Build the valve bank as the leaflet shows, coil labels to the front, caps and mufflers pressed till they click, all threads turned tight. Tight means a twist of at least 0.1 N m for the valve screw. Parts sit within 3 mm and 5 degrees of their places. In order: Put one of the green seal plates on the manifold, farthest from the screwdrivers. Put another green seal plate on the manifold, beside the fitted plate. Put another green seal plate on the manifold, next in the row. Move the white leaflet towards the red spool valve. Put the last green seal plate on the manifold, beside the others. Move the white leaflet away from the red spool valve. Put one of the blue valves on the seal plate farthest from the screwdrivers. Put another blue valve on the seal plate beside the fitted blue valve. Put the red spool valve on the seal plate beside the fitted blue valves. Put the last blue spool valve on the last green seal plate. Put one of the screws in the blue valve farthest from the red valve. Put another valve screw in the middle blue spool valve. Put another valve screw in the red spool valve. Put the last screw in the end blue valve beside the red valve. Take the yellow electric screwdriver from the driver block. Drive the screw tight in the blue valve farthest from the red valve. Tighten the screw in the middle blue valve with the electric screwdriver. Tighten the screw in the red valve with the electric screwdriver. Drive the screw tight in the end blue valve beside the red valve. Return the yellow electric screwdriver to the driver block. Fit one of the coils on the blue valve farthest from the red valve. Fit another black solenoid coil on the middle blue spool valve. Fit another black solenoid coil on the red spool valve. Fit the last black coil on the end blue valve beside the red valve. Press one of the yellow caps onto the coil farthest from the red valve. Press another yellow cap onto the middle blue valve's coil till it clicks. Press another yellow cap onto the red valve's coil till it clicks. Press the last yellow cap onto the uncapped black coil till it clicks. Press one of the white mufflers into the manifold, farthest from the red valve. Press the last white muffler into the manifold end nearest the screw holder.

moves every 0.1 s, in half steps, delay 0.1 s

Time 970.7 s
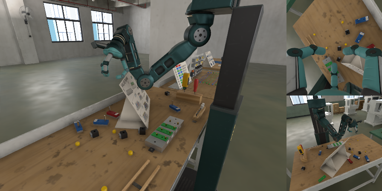C522 R462539416479592466518538591050t500466638i529517638m471517638e502554447

R524470616489524495500
R525478619492526494500
R525482619493526493500
R525488622494528491500
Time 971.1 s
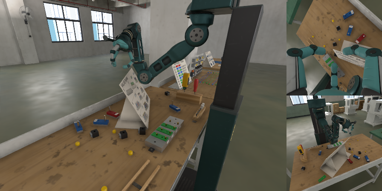C522 R467532441475589463535544582050t500466638i529517638m471517638e504552467

R524492621496532492500
R525496619496534495500
R526500617498534496500
R525504619499536497500
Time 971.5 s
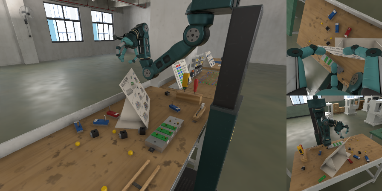C522 R473531467471589465556545570050t500466638i529517638m471517638e512551485

R524508616503536499500
R524512616504536498500
R524516616507536497500
R524522616508536498500
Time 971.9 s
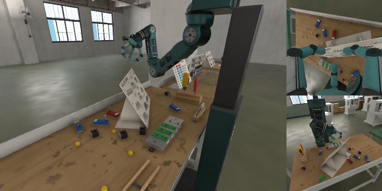C522 R478533493464590475573544553050t500466638i529517638m471517638e524551497

R524526616509536497500
R524530614512534494500
R520536611514532490500
R520544608515528486500
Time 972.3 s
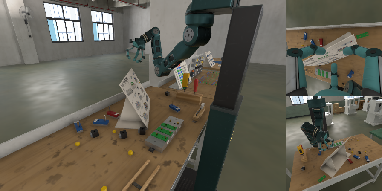C522 R483539518462592491585538535050t500466638i529517638m471517638e533551503

R518552605514524480500
R516562601511518476500
R515570595508510471500
R511584583504502466500
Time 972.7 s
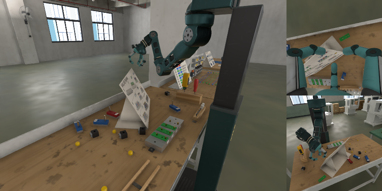C522 R488551541476597503595522523050t500466638i529517638m471517638e536550505

R507598568498496464500
R504608544497494473500
R500616522499494484500
R498622506
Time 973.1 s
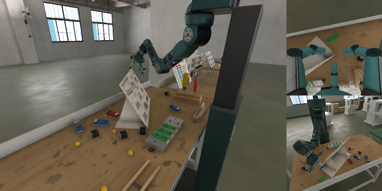C522 R490572554498600500597502525050t500466638i529517638m471517638e534547507

R498624499501498498500
R497624498
R497620498
R497598498
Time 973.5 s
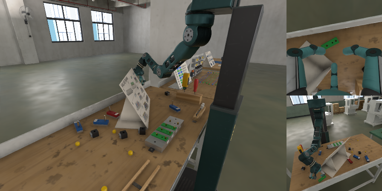C522 R490599554500600499597500526050t500466638i529517638m471517638e536554502

R498572499
R498544499
R501526498
hold
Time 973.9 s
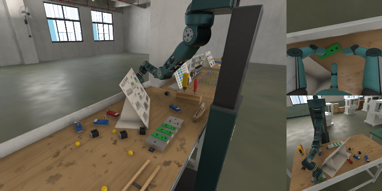C522 R490613554500600500597500526050t500466638i529517638m471517638e537556500

hold
R497500501
hold
hold
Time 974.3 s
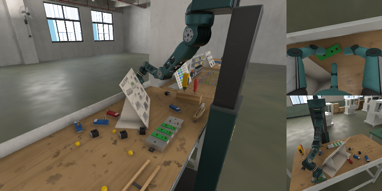C522 R490614554500600500596500526050t500466638i529517638m471517638e537556500

hold
R500508500
R497518501
R497526501
R499526502
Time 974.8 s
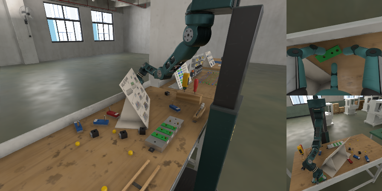C522 R490616554500600500596500526050t500466638i529517638m471517638e537556500

R500522500
R500514500
R500508500
hold
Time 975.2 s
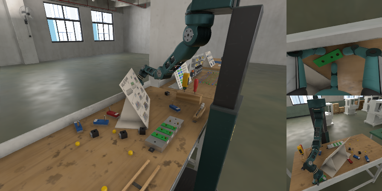C522 R490620554500600500596500526050t500467638i529517638m471517638e537555501

hold
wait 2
Rt500505499i496498499m504498499
hold
Rm504498499
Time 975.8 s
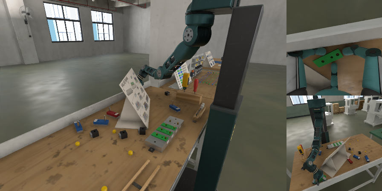C522 R490620554500600500596500526046t500469637i527516637m473516637e537555501

Ri495497499m505497499
Rt500501500
Rt500506500i496497500m504497500
Rt500505500i496498500m504498500
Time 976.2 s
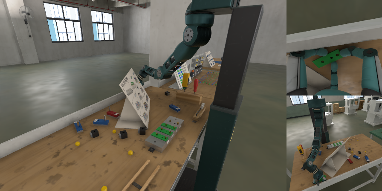C522 R490621554500600500596500526036t500472637i522513636m478513636e537555501

Rt500504499i496498500m504498500
Rt500500498i499499499m502499498
Rt500502497i496498497m505497496
Rt500504497i494497496m507496495
Rt500505497m507496496
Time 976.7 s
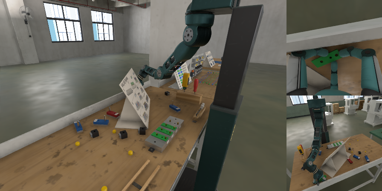C522 R490621554500600500596500526032t500474636i520511636m479512636e537555501

hold
Ri497498498
Rm507495496
Ri497498499m507495496
hold
R500486500
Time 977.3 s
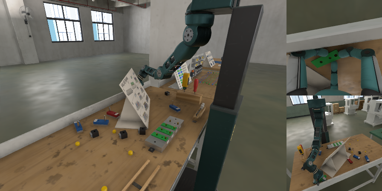C522 R490621554500600500596500526031t500474636i518511635m479512636e537555501

R500466500500498500500
R497438505504482501500m507494495
R492410512511458502500m507494495
R485406519515434503500m507494495
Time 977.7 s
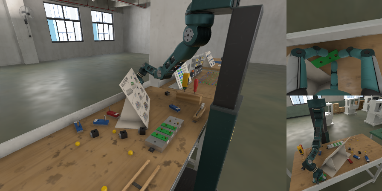C522 R489613555499600501595500531031t500474636i518511635m479512636e537555501

R481424524519416501500m507494495
R481446528521406498500m507494495
R480464530523404494500m507494495
R481482524523416494500m507494495
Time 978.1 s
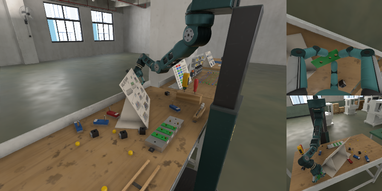C522 R486597560494599514562493578031t500474636i518510635m479512636e532544508

R484498516518438495500m506493495
R490506510511462495500m506493495
R497502505504482498500m506493495
Rt500506497m506493495
